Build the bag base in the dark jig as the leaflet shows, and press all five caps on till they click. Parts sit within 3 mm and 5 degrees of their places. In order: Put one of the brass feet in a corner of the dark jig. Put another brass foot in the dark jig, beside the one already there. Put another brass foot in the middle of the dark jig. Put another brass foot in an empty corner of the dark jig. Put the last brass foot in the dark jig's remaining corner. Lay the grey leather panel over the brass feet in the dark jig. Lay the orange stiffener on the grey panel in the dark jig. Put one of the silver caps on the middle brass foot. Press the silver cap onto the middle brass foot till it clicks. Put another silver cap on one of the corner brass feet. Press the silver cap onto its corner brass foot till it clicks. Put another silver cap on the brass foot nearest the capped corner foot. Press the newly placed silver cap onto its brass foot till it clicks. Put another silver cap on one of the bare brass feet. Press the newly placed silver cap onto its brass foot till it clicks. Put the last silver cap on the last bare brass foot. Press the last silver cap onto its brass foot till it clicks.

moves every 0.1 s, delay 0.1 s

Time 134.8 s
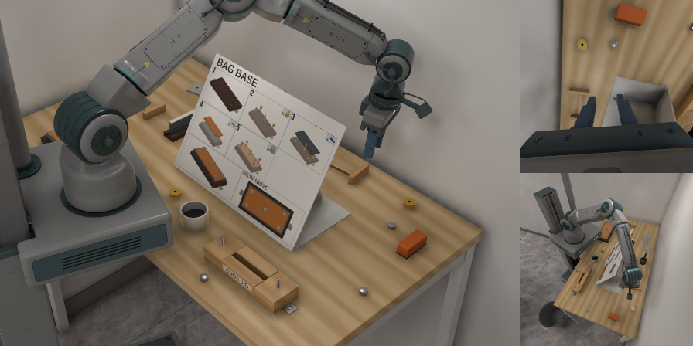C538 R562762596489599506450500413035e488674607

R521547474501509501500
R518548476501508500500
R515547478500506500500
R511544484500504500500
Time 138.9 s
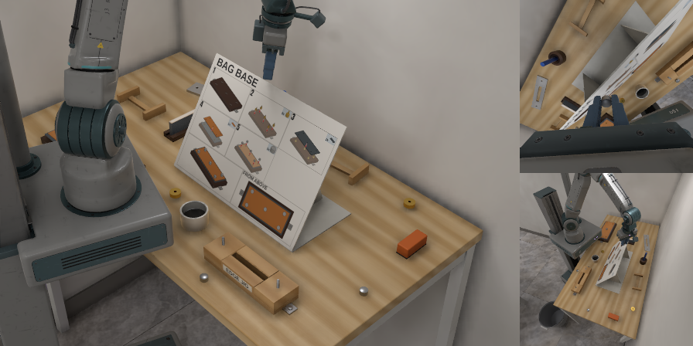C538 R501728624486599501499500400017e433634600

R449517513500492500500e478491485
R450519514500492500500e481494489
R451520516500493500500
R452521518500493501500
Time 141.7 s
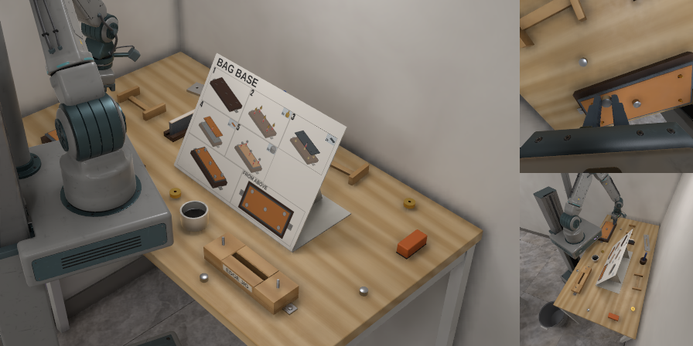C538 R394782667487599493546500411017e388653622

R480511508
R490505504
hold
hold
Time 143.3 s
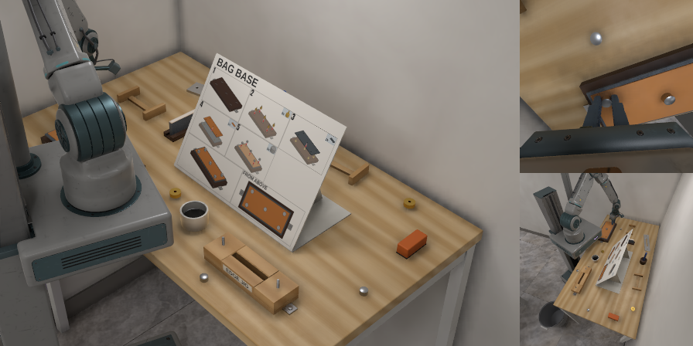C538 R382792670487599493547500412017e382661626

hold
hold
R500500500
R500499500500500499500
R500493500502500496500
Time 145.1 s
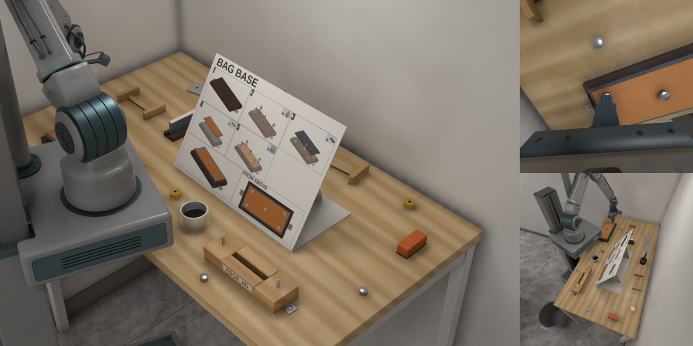C538 R382788670500600500547500412000e373659619

R500515500
R500516499
R500516499
hold
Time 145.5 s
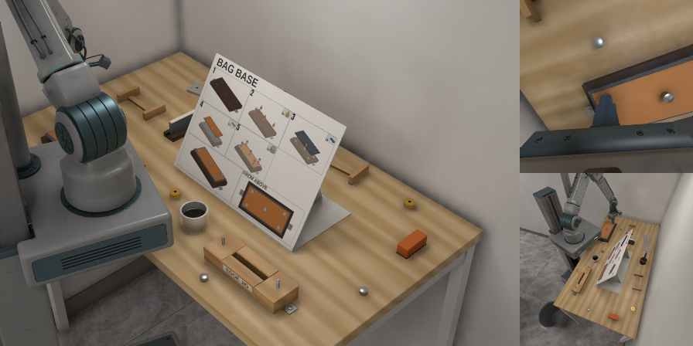C538 R382790670499600501547501411000e374660620

hold
R501514499
R500504499
R501492499
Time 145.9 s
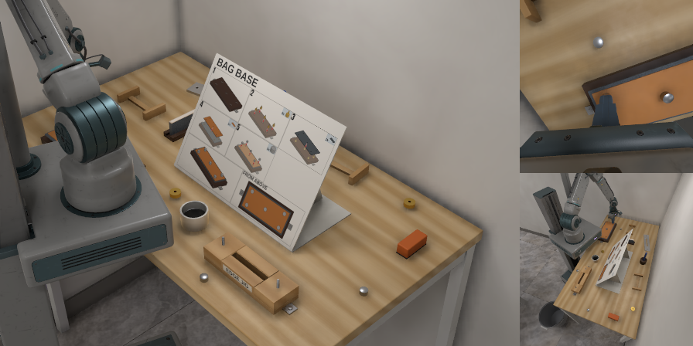C538 R382790670499600501547501412000e374660620

R503481501e498490488
R506473503500499500500
R513478507500497500500
R521488513500496500500
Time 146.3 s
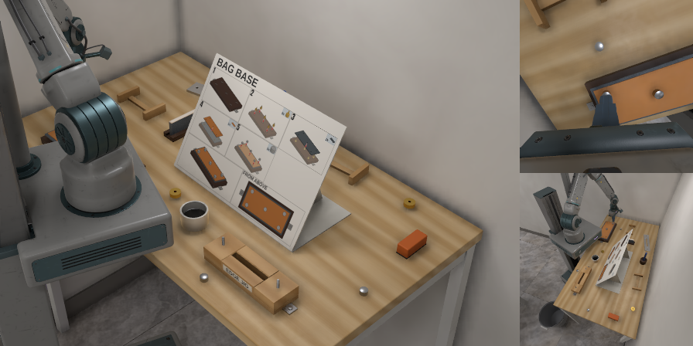C538 R384783671500600500548500412000e374656617

R530501517500496500500
R535512519500495500535
R534523519500494499500
R529530516500494499500
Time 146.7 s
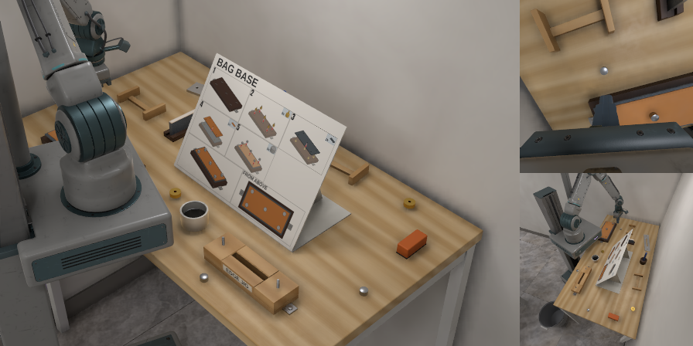C538 R397784678500600500553500416012e381657622

R517532510500496500500
R509530505500498500500
R503525501500499500500
R500520500
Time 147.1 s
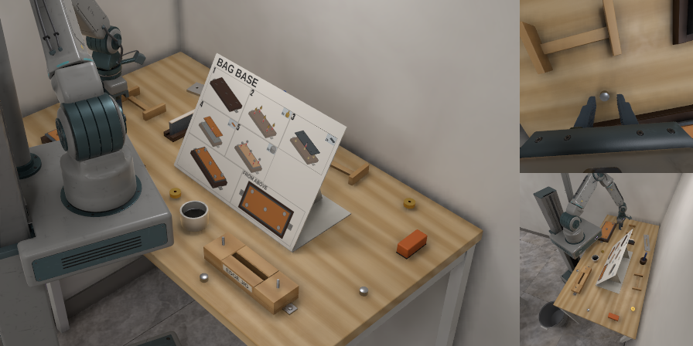C538 R403797682500600500558500418035e386666633

R500511500
hold
R500500499
hold
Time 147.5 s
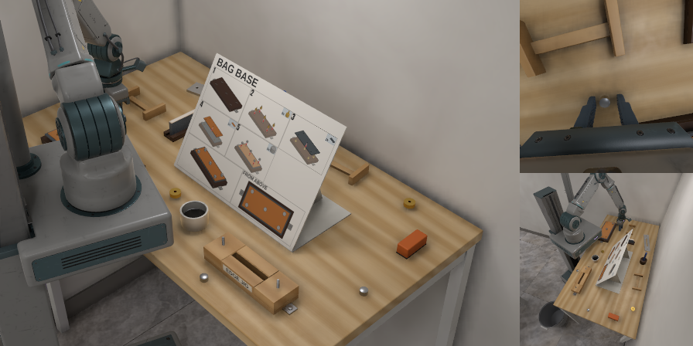C538 R403801682500600500558500419035e387669636

R500500500
R499500501
R499501502500500500465
Re497502500
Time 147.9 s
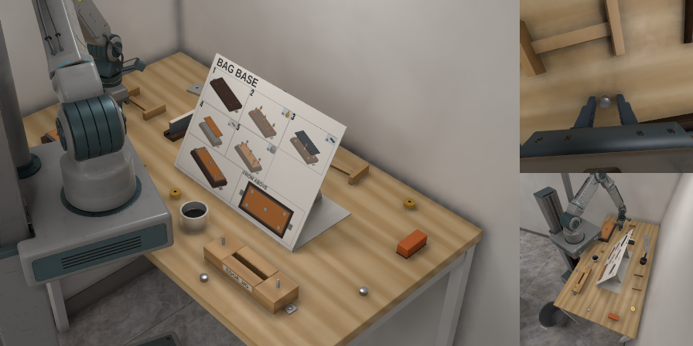C538 R403801682500600500558500418035e387669636

hold
hold
R500498500
R499490499
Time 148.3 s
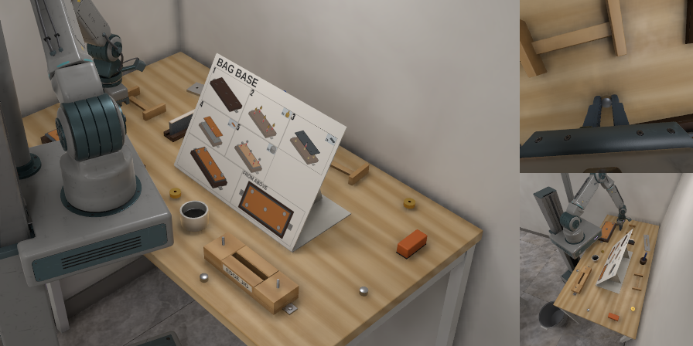C538 R403801682500600500558500418017e386670636

R497480497
R490474492500498500500
R483473487500497500500
R473475481500496500500
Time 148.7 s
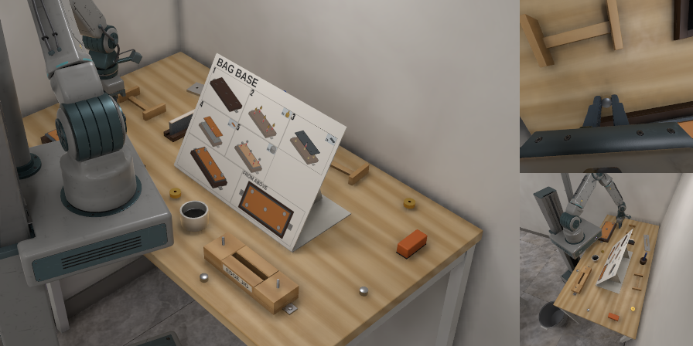C538 R400793680500600500559500420017e385665631

R466477476500495500500
R462484472500495500500e479483470
R461491472500495500500
R463499474500496500500
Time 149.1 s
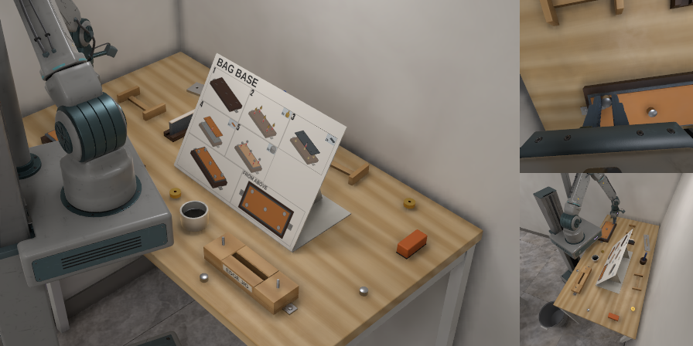C538 R386785670500600500564500424017e378656620

R467504477500496500500
R476507483
R484506489
R492503494
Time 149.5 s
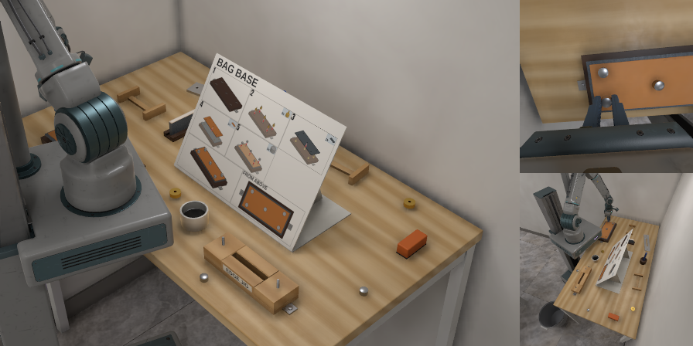C538 R374786661500600501568500427017e372655613

hold
hold
hold
R496504497
R493508493
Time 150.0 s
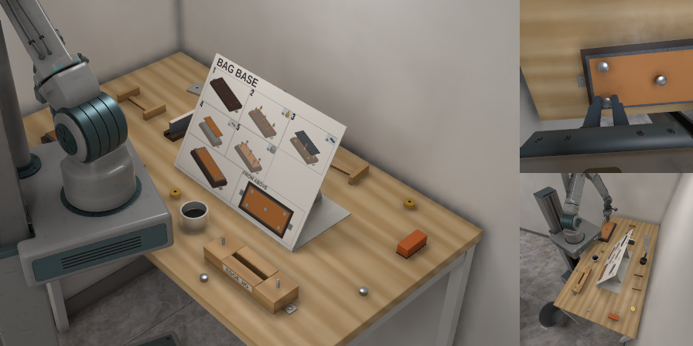C538 R373787660500600500568500426017e371655612

R493510494
R496510497
R499508499
R500506499
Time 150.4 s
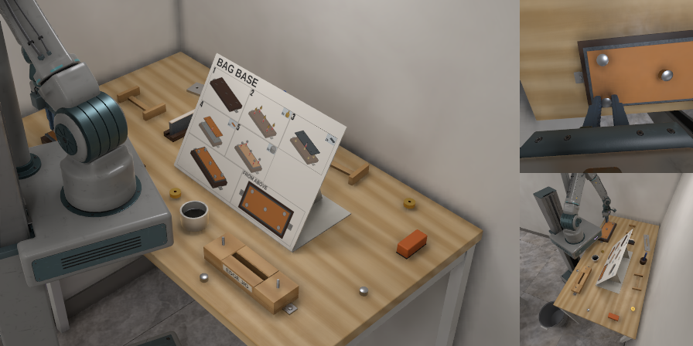C538 R370791658500600500568500426017e369657613

R500504499
R500502499499499500500
hold
hold
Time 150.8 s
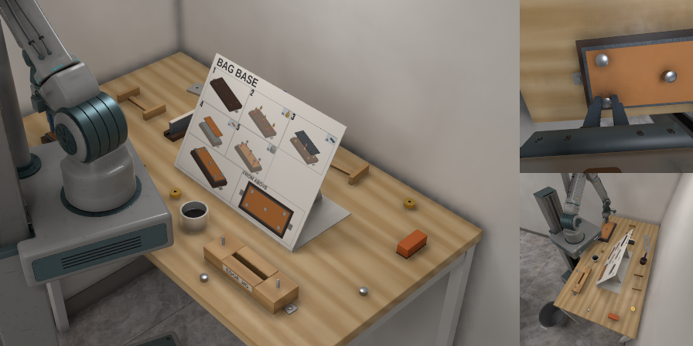C538 R370792658500600500568500427017e369658614

R500500500500500500510
hold
hold
R500500500
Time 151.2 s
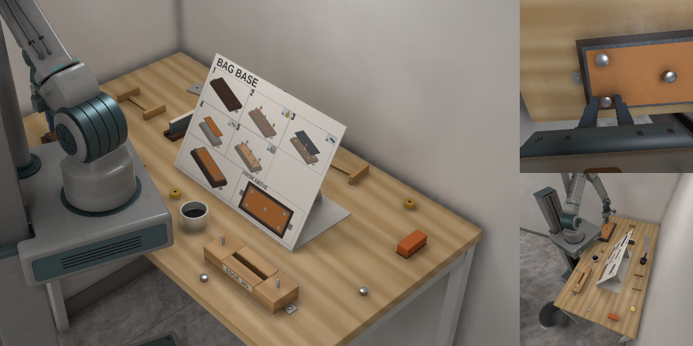C538 R370792658500600500568500427027e369658614

R500499500
R500492500
R501486500
R501489499
R500495500
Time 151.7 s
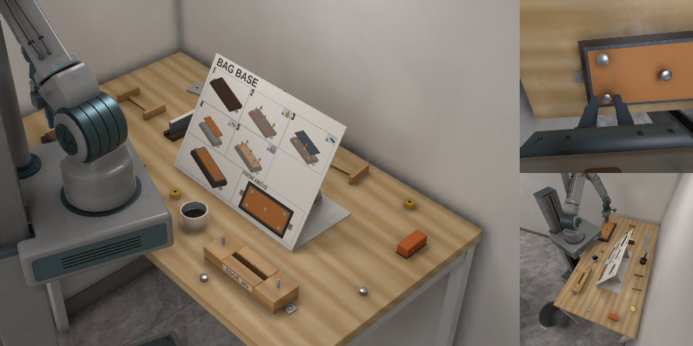C538 R370789658500600500568500427027e369656612

R500499500
hold
R501500499500500500473
hold
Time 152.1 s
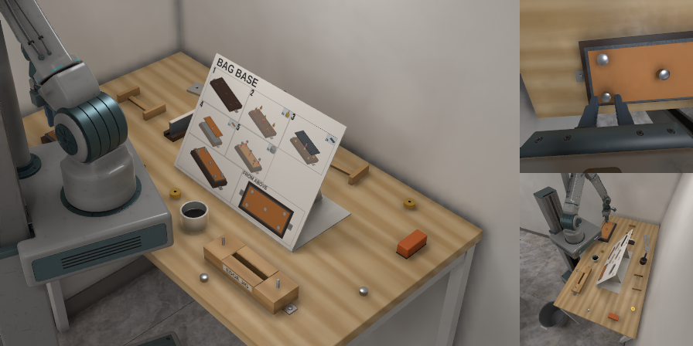C538 R370788658500600500568500427027e369655612

R500500500
hold
R500501500
R500506500
R500511500
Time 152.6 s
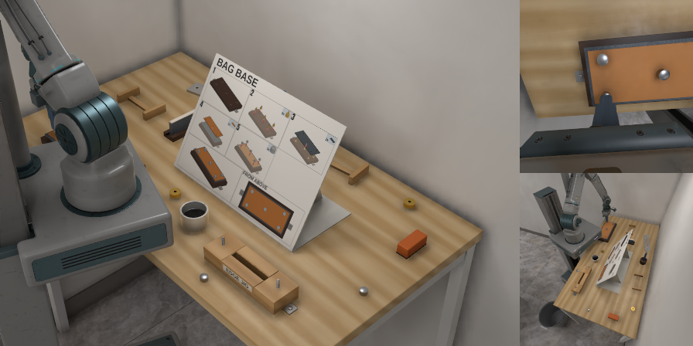C538 R370788658500600500568500427000e369655612

R500514500
R501516500
R501516500
hold
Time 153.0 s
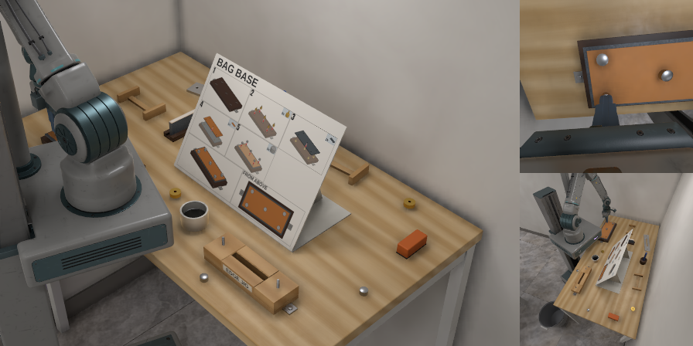C538 R370790658500600501568501427000e370657613

hold
hold
R500509500
R500503500
R500498500
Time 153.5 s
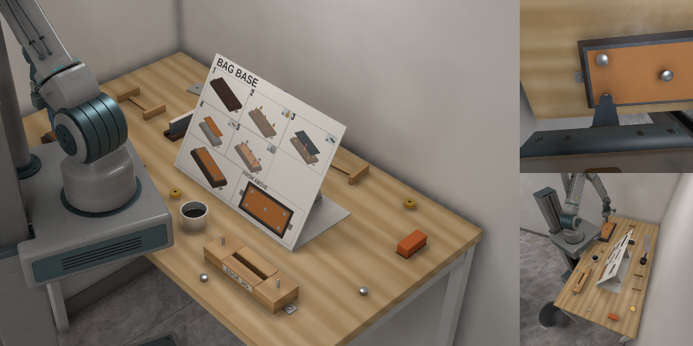C538 R370790658500600500568500427000e370656613

R500494500
R500493500
hold
hold
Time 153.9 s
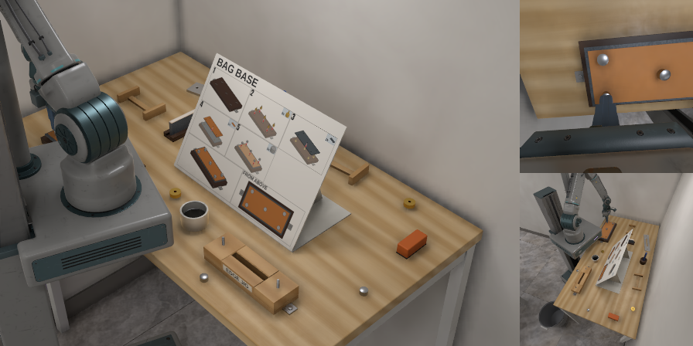C538 R370788658500600500568500427000e370655612

hold
Re505498503
Re511497506
R500500500e514496508
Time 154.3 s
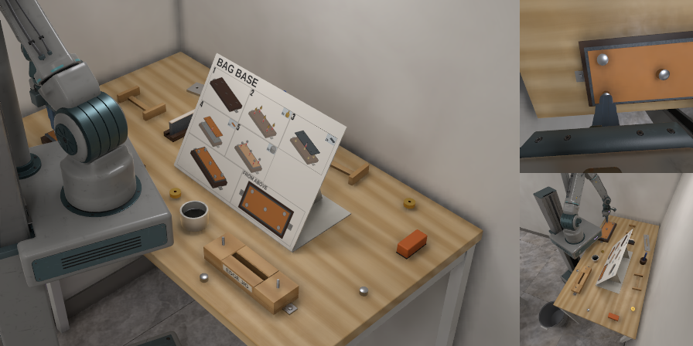C538 R370788658500600500568500427000e370655612

Re513497507
R499500500500500501500
hold
hold
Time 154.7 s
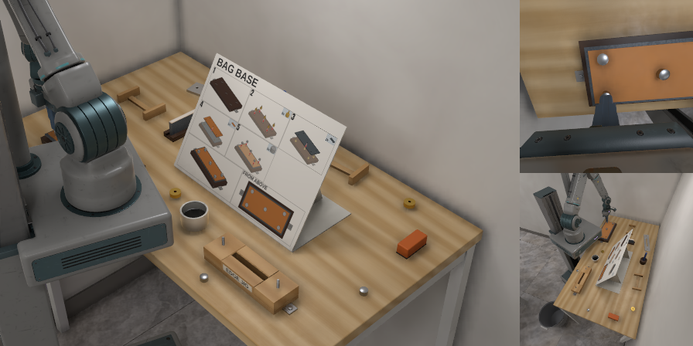C538 R370788658500600500568500427000e375654615

hold
R501491497
R503483494
R506479487
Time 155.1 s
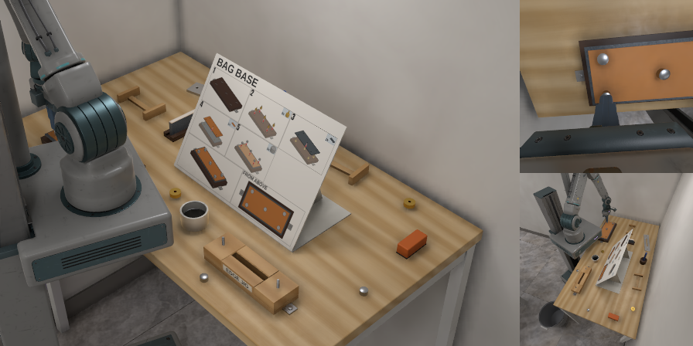C538 R370787658500600500568500427000e376653614

R510482480500500500532
R515488470
R519494463
R519498462
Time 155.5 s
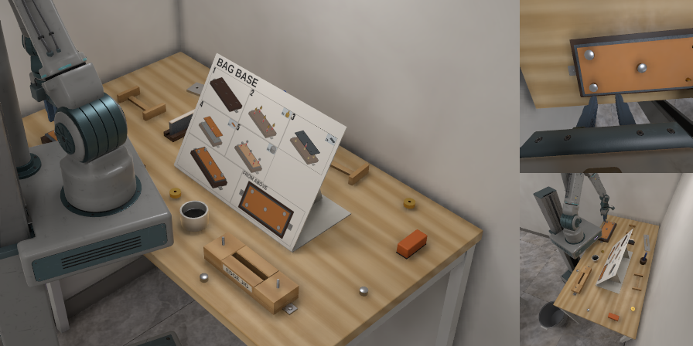C538 R374780650500600500568500427032e380645607

R516501466
R512502474500500499500
R509502482
R505501491
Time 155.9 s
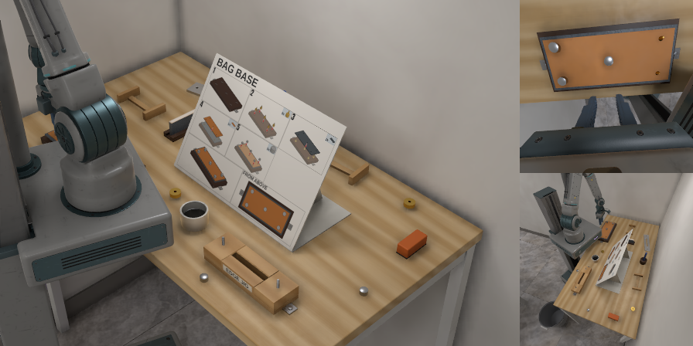C538 R381780636500600500568500427032e385640602

hold
hold
hold
hold
B499500501
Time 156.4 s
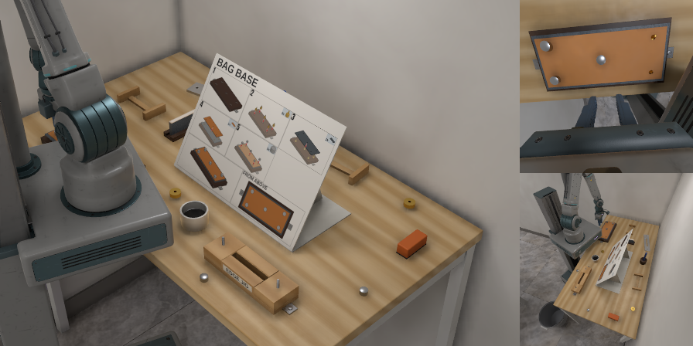C538 R382780634500600500568500427032e386640602

B492500501
B478500501
B462500502
B450500505
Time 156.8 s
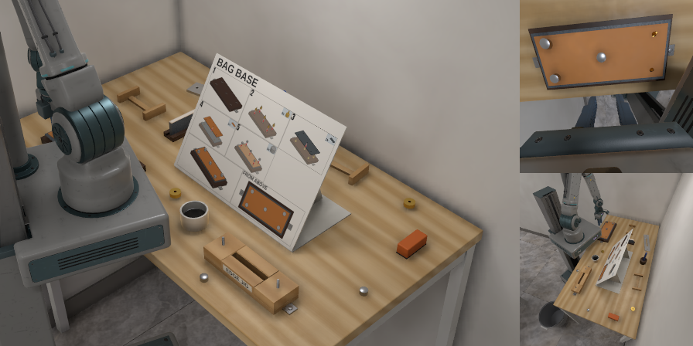C538 R380780633500600500568500426032e383640600

R498500499 B443499506
B440499505
B442499504
B449499502
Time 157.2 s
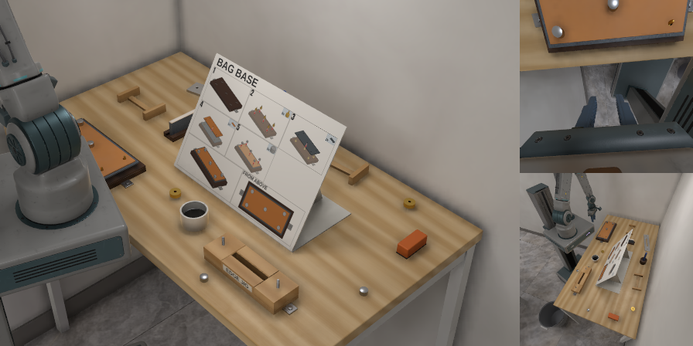C538 R358780623500600500568500427032e362640591

B461499501
B476499500
hold
hold
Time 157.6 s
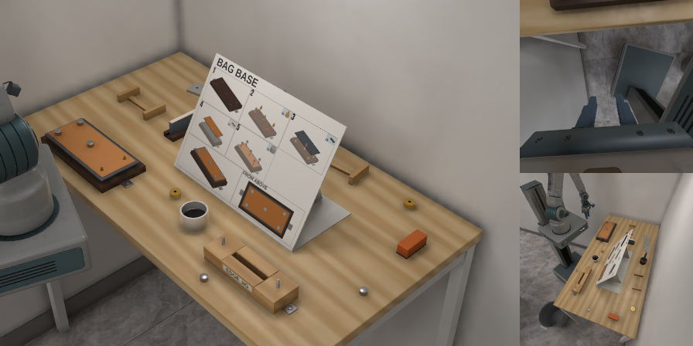C538 R342780616501600500569500427032e346640584

hold
hold
hold
hold
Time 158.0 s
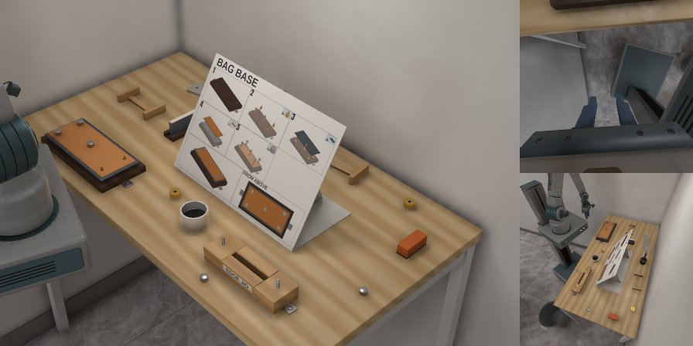C538 R342780616500600500569500427032e346640584

R513497502 B500500500
R527493504
R541491506
R548490506500501500500
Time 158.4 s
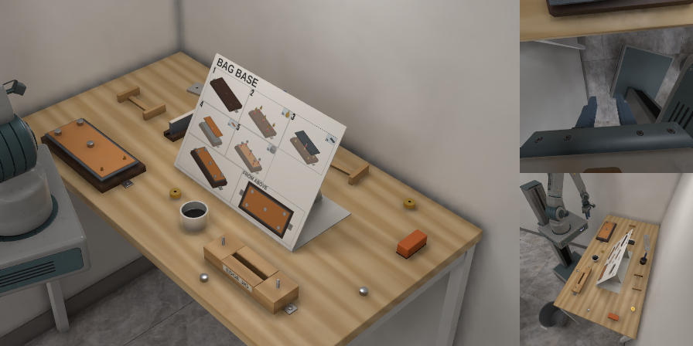C538 R347779617500600500569500427032e350639584

R553492504
R555493503500502500500
R556495500
R555496497
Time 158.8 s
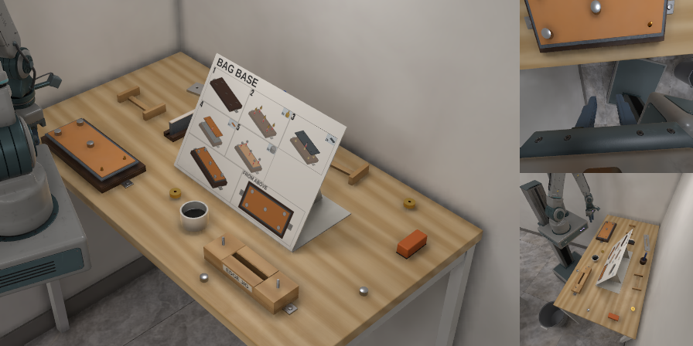C538 R369776619500600500567500426032e363636586

R555498494500501499500
R555500491500502499500
R554501487
R553502484499501500503
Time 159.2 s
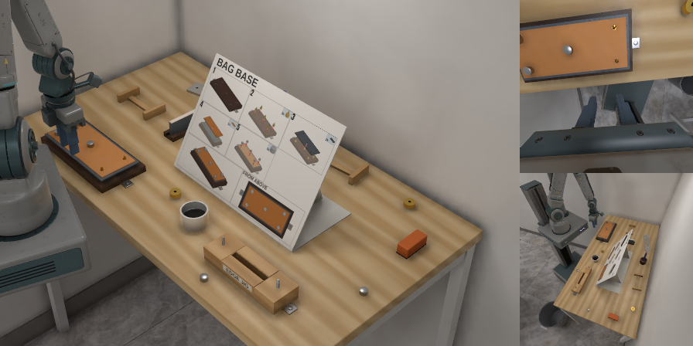C538 R392775617500600501566500425032e377635586

R552503480499502500500
R550504477
R548504473e531502495
R546504470500501499500
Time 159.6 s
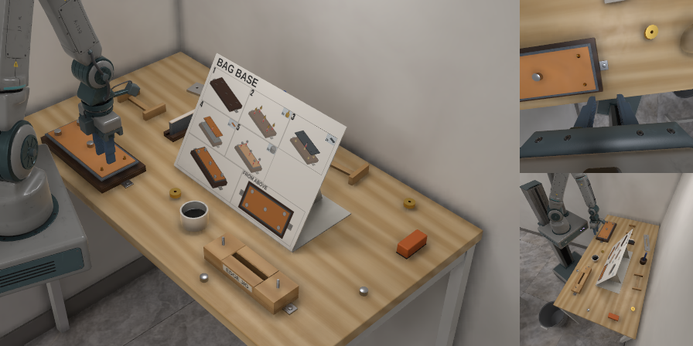C538 R413776610500600500564500424035e392635585

R544505466500502499500
R542506463500502500500
R539506460500502500500
R537506459
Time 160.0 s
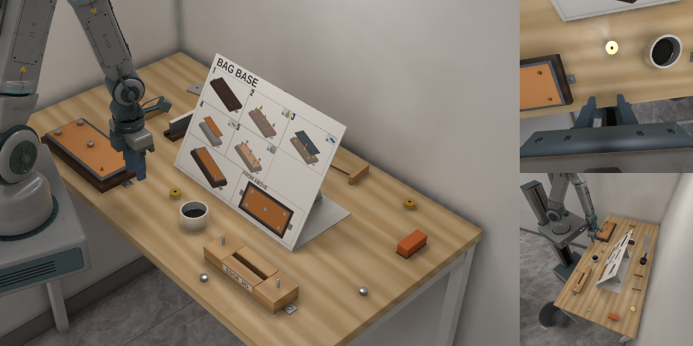C538 R432778596500600500563500422035e406636581

R534506458499501500500
R533506456499502500500
R532506455
R531507454500502500500
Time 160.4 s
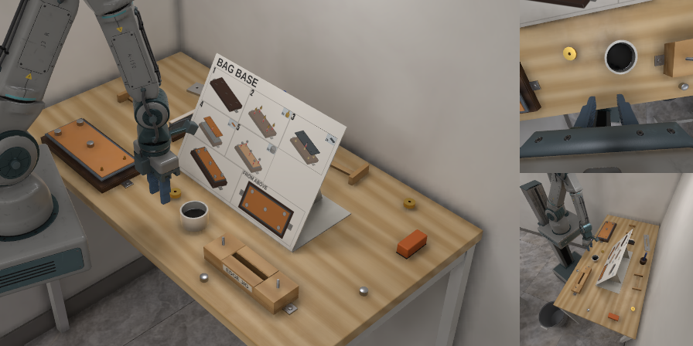C538 R447780579500600500561500421035e420638571

R530508453
R529509454500502500500
R527512454
R526514455
